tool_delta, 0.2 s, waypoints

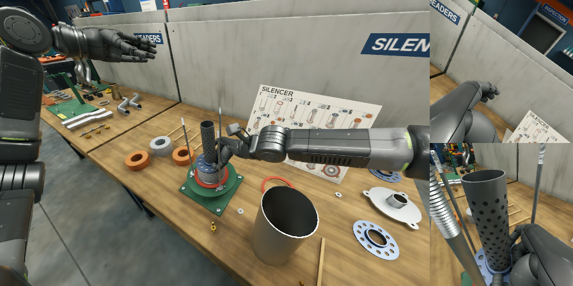R -29 372 349, -65 75 -12, -19 -1 98, 23, tips 16 21 107, 16 77 108, 5 40 64, -10 37 59, -21 38 54. L -185 60 476, 94 34 10, 11 0 -99, 96, tips 15 16 121, 21 -110 122, 4 -110 123, -12 -111 119, -28 -109 99. Base. Head 14 30. Camera 507, -3 64 77, 100 4 0

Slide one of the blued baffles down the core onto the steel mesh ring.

R499500498500500500503t499499500i500501500m500500500r500500500l500500500 L500500500500500500500t500500500i500499500m500500500r500499499l500500500 B500500500
